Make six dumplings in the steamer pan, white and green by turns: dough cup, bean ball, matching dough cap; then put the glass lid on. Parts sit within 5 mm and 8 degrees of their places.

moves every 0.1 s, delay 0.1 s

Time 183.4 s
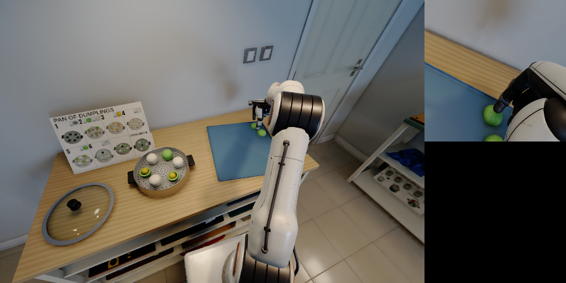C544 R568660451499600499500501600047t521519676i521614678m509562605r486557593l470555584e547559326

R528527511501514498500
R514524506501510498500
R504516502501506498500
R499507500
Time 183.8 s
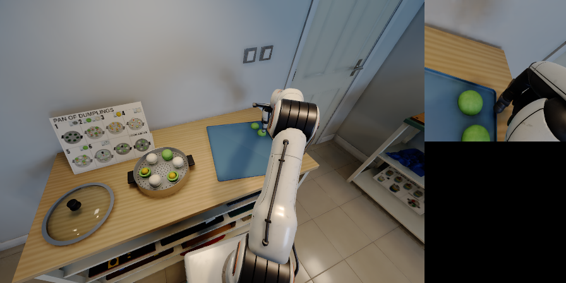C544 R581671457499600499520502598047t521519676i521614678m509562605r486557593l470555584e551567332

R498501499501501499500
hold
hold
R499511498t500506500i500495500
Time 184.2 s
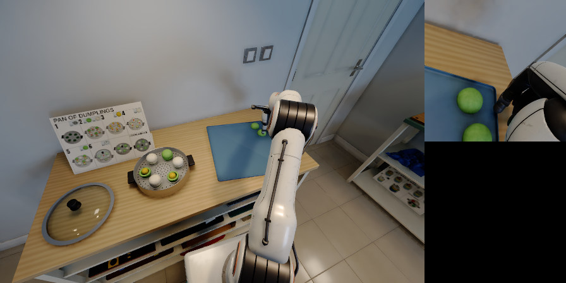C544 R581673457500600500523500597047t521519676i521614678m509562605r486557593l470555584e550567333

R499523497
R499524498i500495500
R499515499t500504500i500495500
R499506499i500495500
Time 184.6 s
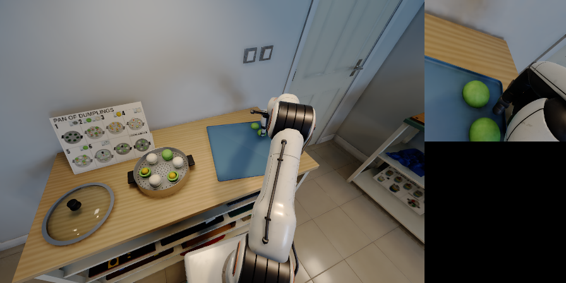C544 R581681456500600499523501597040t522524676i521609678m509562605r486557593l470555584e551570334

R499502498t500504500i500495500m500500501
Rt500504500i500495500
Rt500504500i500494500
Rt500504500i500494500
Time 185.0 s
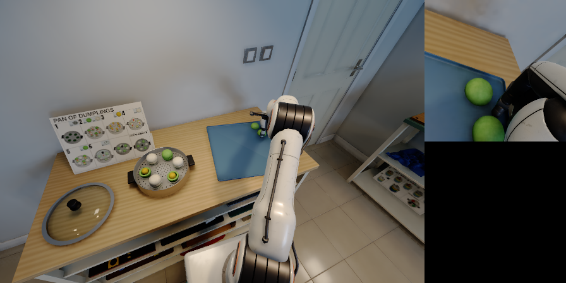C544 R581683456500600500523500597032t522528676i522603678m509561605r486557593l470555584e551571335

Rt500502500i500497499m500501499
Rt500503500i500496499m500500496r499500497l501501497
R500497499t500505499i500495499m500500495r500500496l501501496
R500488499m500500495r500500496
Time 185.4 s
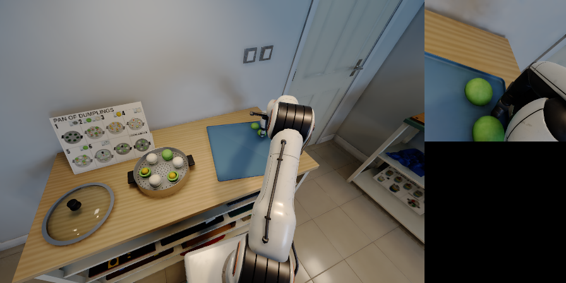C544 R581683456500600500523500597031t521529677i522601678m509562603r486557592l470556583e551571335

R498476498500499500500m500500496r500501496l500501497
R491463494500498500500
R483455490500497500500
R472456485500495500500
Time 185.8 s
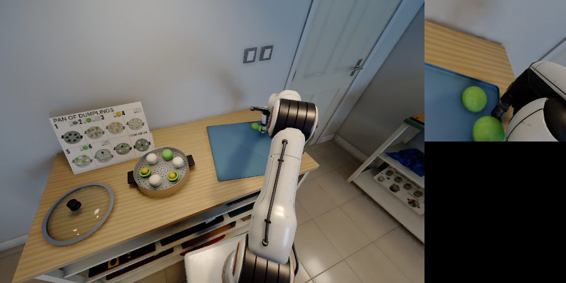C544 R579672455500600500521500598029t521530676i521600678m509562598r486558587l470557579e550566332

R463465480500494500500
R456475476499495500500
R452482474499495500500
R450488473499494501500
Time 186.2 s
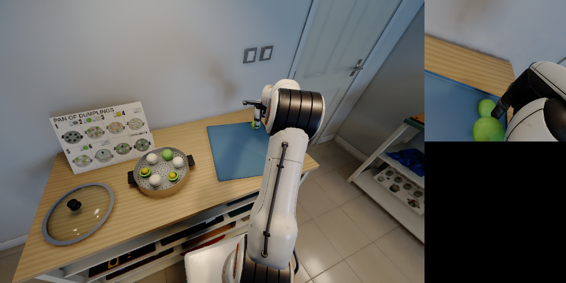C544 R563658447501600501514499599028t521531676i521600678m509562598r486558587l470557579e543554321

R451491473499494501500
R451495473499494501500
R449497473499494501500
R449499473498495501500
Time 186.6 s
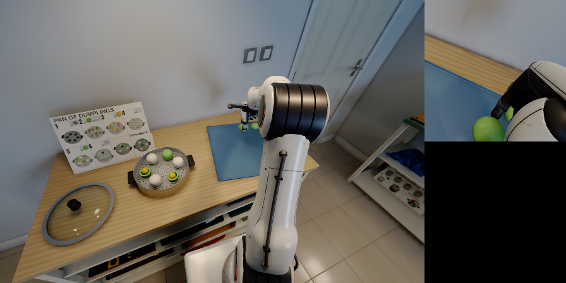C544 R542655435501600501505499600028t521531676i521600678m509562598r486558587l470557579e535545310

R451499474498495500500
R450500473499494501500
R450499473499494501500
R451499473499495501500
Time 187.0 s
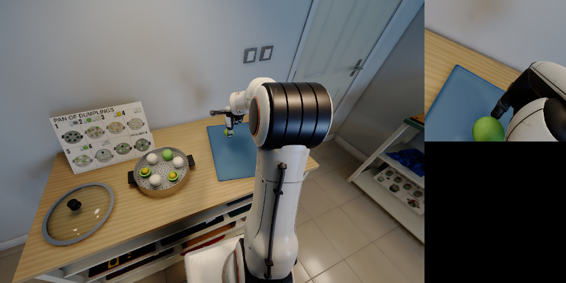C544 R520655424501600501497499600028t521531676i521600678m509561598r486558587l470557579e529541301

R450499473499495501500
R450500473499494501500
R451500473499494501500
R450500473500495501500
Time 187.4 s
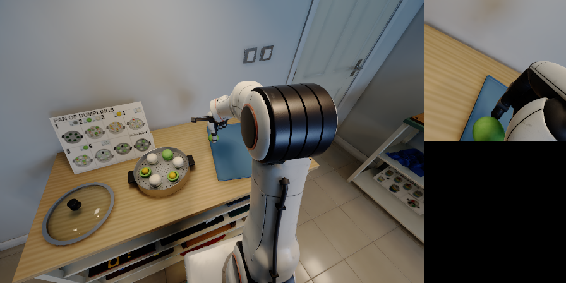C544 R499654413501600501489499599028t521531676i521600678m509561598r486558587l470557579e525538293

R450499474500495501500
R450500473499494501500
R450500473499494501500
R450500473499494501500
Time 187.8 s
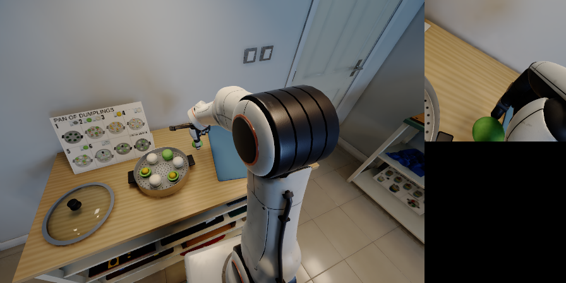C544 R478655401501600501481499598028t521531676i521600678m509561598r486558587l470557579e522536288

R451499474499494501500
R451500473499495501500
R451500474500495501500
R450501473500494501500
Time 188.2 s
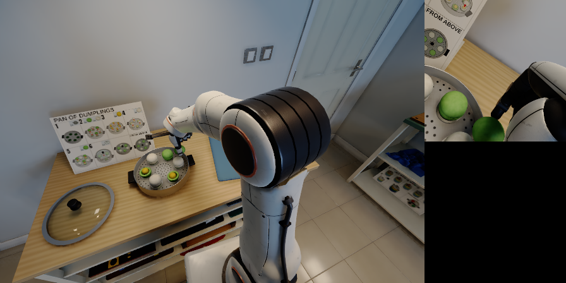C544 R456654390501600501473499596028t521531676i521599678m509561598r486558587l470557579e518536285

R451501473499494501500
R452501474499495501500
R453502475500494501500
R454504475500494501500
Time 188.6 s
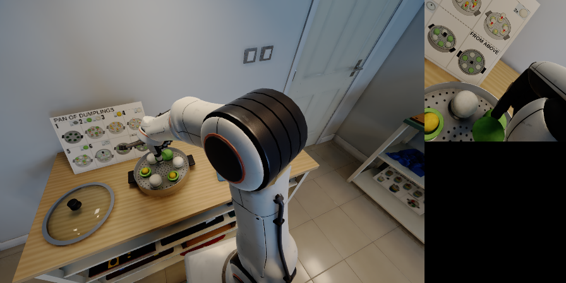C544 R435655379501600501466499594028t521531676i521599678m509561598r486558587l470557579e513537285

R459505477499495501500
R469507483499496501500
R480508489500496501500
R492505495
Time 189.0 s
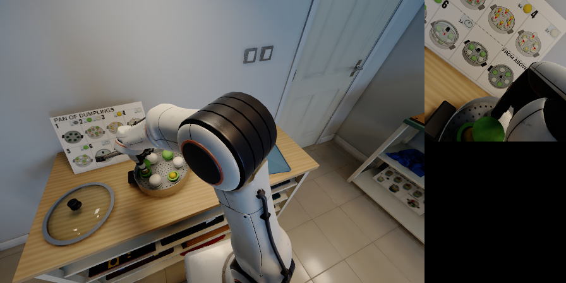C544 R419658370501600501459500591028t521531676i521599678m509561598r486558587l470557579e506539286

R499500498
hold
R502499500
R502501500
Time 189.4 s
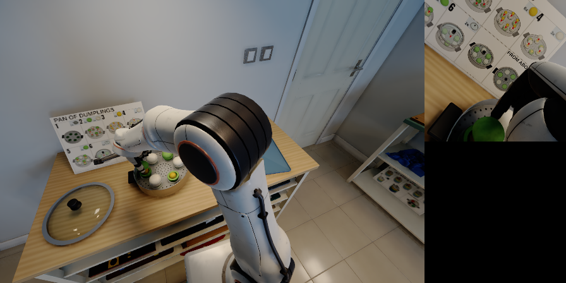C544 R417659370501600501458499591028t521531676i521599678m509561598r486558587l470557579e505540286

R502508500
R502516500
R502518501
R502515501
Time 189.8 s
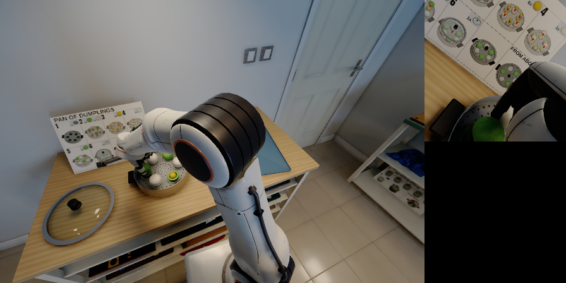C544 R417664370501600501458500591028t521531676i521599678m509561598r486558587l470557579e503540288

R502510500
R502506499
hold
R501500499
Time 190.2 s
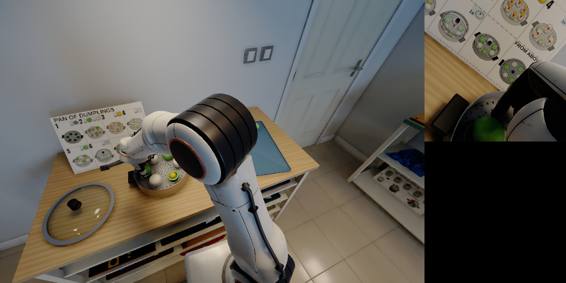C544 R418669370500600501458499591028t521531676i521599678m509561598r486558587l470557579e501542290

hold
hold
Rt500502500i500498500
Rt500499500i500499500
Ri500501500
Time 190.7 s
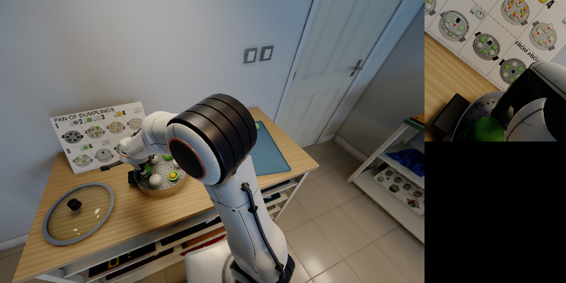C544 R418669370500600501458499591028t521531676i521600678m509561598r486558587l470557579e501542290

Rt500498500i500502500
Rt500498500i500503500
Rt500497500i500503500
Rt500492500i500509500m500500503r500500503l500499502
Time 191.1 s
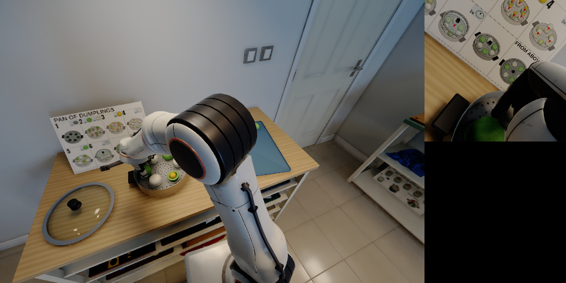C544 R418669370500600501458499591031t521529676i521602678m509561598r486558587l470557579e501542290

Rt500490500i500511500m500500505l500500502
Rt500493500m500500506r500499504l500500502
Rr500500503l500500502
Rr500500503l500500502
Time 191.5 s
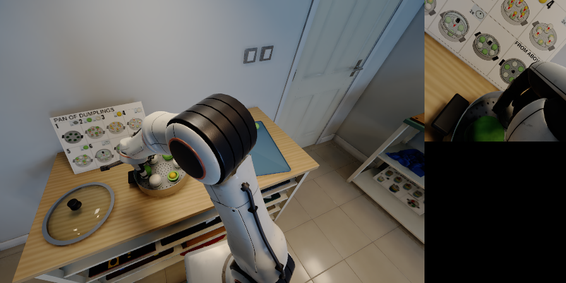C544 R418669370500600501458499591046t521520676i521613678m509561603r486557590l469557581e501542290

Rm500500501l501500502
R502493500
R503483501l501499501
R512477507500503500500l500499501
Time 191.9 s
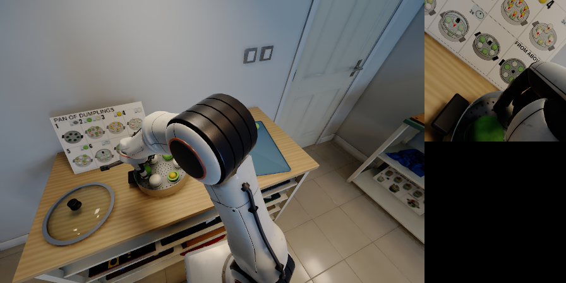C544 R418668370500600501458499591047t521519676i521614678m509561605r486557593l470556583e502541289

R528477516499506500500
R540482524499508500500
R545487529500509500500
R546492530500510500500
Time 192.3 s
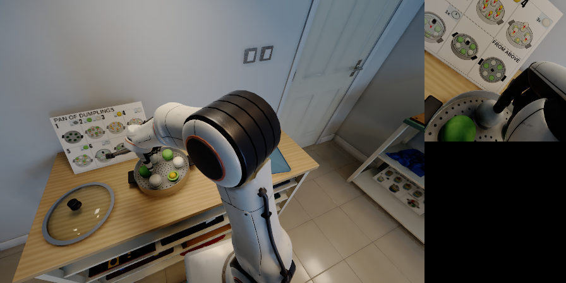C544 R428659377500600500465500594047t521519676i521614678m509561605r486557593l469555584e508539287

R547494530500510500500
R548496530500510499500
R547497530501511499500
R547498530501511499500
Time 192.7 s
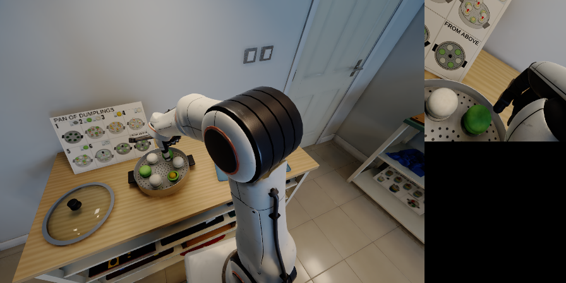C544 R447656390500600500479500598047t521519676i521614678m509561605r486557593l469555584e513538288

R547499531501510499500
R547500530501510499500
R547499530501511499500
R547498530501511499500
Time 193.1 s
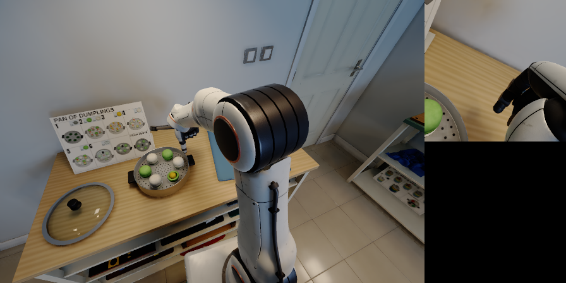C544 R467656403500600500494500600047t521519676i521614678m509561605r486557593l469555584e516538292

R547499531501510499500
R547500530500510499500
R547499530501511499500
R547499530501511499500
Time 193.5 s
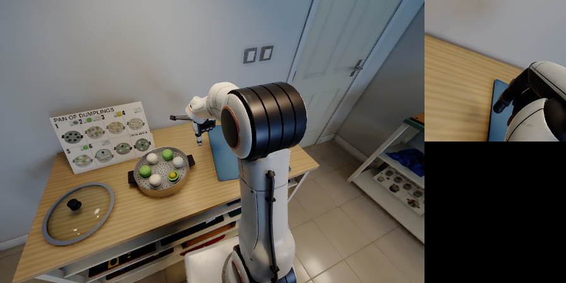C544 R487656417500600499509501600047t521519676i521614678m509561605r486557593l469555584e519540298

R547498531501511499500
R547499530501510499500
R547499530501510499500
R547499530501511499500
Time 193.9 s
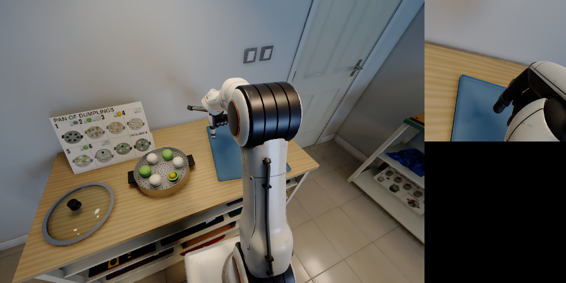C544 R507656430499600499525501597047t521519676i521614678m509561605r486557593l469555584e522544306

R547498531501511499500
R546499530501510499500
R546499530501510499500
R547500531502511499500
